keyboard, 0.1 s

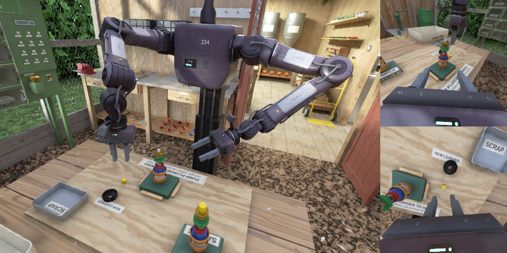R -224 410 548, 0 100 1, -100 0 -3, 32. L 51 395 583, -90 33 -28, -30 -1 95, 70. Base. Camera 540, 2 45 89, 100 -5 0

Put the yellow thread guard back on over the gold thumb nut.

R> f14
